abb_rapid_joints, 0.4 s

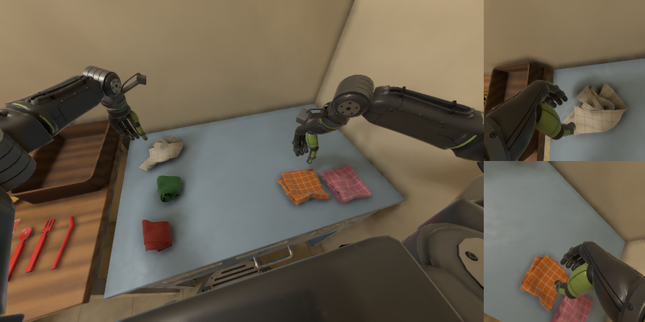R joints 80 77 -76 126 80 -82 44, 370 -300 967, -34 -1 -94, 94 9 -34, 36, tips 15 22 124, 21 72 125, 4 73 125, -12 72 122, -27 74 109. L joints 92 22 -102 46 86 -76 60, 647 228 932, -31 -20 -93, -76 -53 37, 48, tips 15 -16 124, 21 -79 125, 4 -78 125, -13 -79 122, -27 -81 110. Torso joints 414. Base. Head -15 52. Camera 95 -21 1376, 59 -16 -79, -26 -97 0
T_ROB_R: MoveAbsJ [80.1,77.3,-76.0,125.7,79.7,-81.6,43.6], vmax, fine, tool0;
T_ROB_R: g_MoveTo 35.8;
T_ROB_R: Set_thumb [15.4,21.7,124.1];
T_ROB_R: Set_index [20.7,72.4,125.1];
T_ROB_R: Set_middle [3.7,72.5,125.1];
T_ROB_R: Set_ring [-12.3,72.2,121.5];
T_ROB_R: Set_little [-27.3,74.3,109.0];
T_ROB_L: MoveAbsJ [92.5,22.1,-101.8,45.7,85.9,-76.3,59.8], vmax, fine, tool0;
T_ROB_L: g_MoveTo 47.8;
T_ROB_L: Set_thumb [14.7,-15.7,124.2];
T_ROB_L: Set_index [21.4,-78.6,125.4];
T_ROB_L: Set_middle [4.2,-78.3,125.1];
T_ROB_L: Set_ring [-12.8,-78.7,121.5];
T_ROB_L: Set_little [-27.5,-80.9,109.6];
Set_torso [414.2];
Set_base [0.0,0.0,0.0];
Set_head [-15.1,52.1];

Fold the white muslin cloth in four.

T_ROB_R: MoveAbsJ [79.1,79.6,-74.8,124.4,83.2,-75.8,43.7], vmax, fine, tool0;
T_ROB_R: g_MoveTo 35.6;
T_ROB_R: Set_thumb [15.3,21.8,124.1];
T_ROB_R: Set_middle [3.9,72.7,125.0];
T_ROB_R: Set_ring [-12.3,72.0,121.2];
T_ROB_R: Set_little [-27.1,74.1,108.8];
T_ROB_L: MoveAbsJ [91.4,21.8,-101.8,45.0,85.4,-75.7,60.4], vmax, fine, tool0;
T_ROB_L: g_MoveTo 48.1;
T_ROB_L: Set_thumb [14.8,-15.5,124.2];
T_ROB_L: Set_index [21.3,-78.6,125.3];
T_ROB_L: Set_middle [4.2,-78.7,125.0];
T_ROB_L: Set_ring [-12.8,-78.9,121.5];
T_ROB_L: Set_little [-27.4,-81.1,109.5];
Set_base [0.2,0.0,0.0];
Set_head [-15.2,52.1];
